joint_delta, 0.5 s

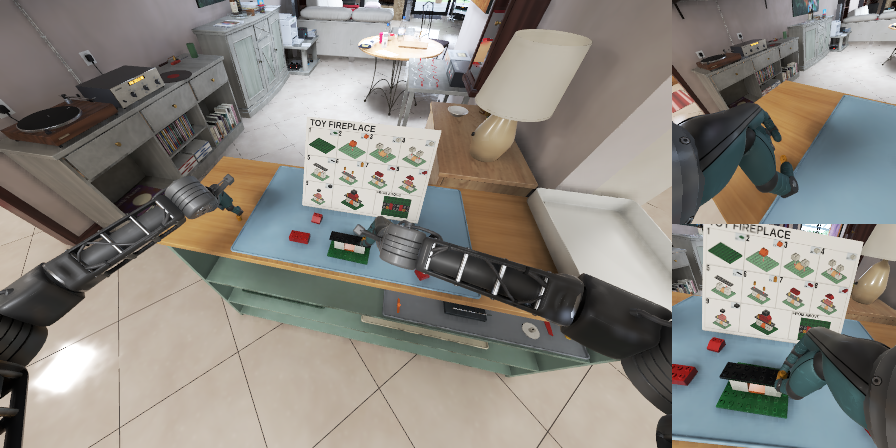R joints 91 27 -103 97 49 -57 107, 609 12 86, 8 40 -91, 98 -22 -1, 1, tips 16 39 124, 16 64 125, 7 44 63, -10 42 56. L joints 57 65 -58 95 42 -68 96, 648 430 96, 32 -25 -91, -58 -81 1, 22, tips 16 -21 106, 16 -73 107, 7 -44 74, -10 -40 66. Torso joints 339. Base. Camera 234 16 617, 61 13 -78, 21 -98 0

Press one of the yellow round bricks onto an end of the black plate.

R500500500500500500500499t502512495i501489497m500500500r500500501 L482504508456486533521499t500500500i500500501m500501499r500500500 B500500500
